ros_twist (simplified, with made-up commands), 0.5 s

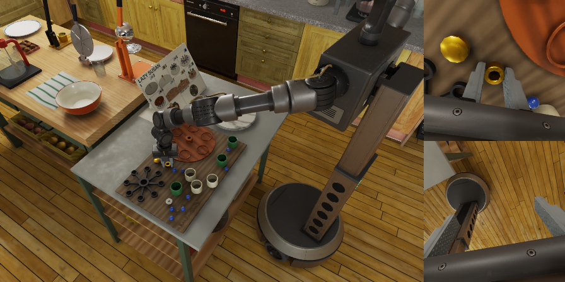R 323 -417 500, 0 0 -100, 0 -100 0, 110. L 530 594 25, 0 0 -100, -70 -72 0, 27. Base. Camera -201 1068 1138, 46 -49 -75, -73 -68 0

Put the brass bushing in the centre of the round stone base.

right_twist: {linear: {x: 0.000, y: 0.000, z: 0.000}, angular: {x: 0.00, y: 0.00, z: 0.00}}
right_gripper: {position: 0.110}
left_twist: {linear: {x: 0.004, y: -0.057, z: 0.091}, angular: {x: 0.00, y: 0.00, z: 0.07}}
left_gripper: {position: 0.022}
cmd_vel: {linear: {x: 0.000, y: 0.000}, angular: {z: 0.000}}
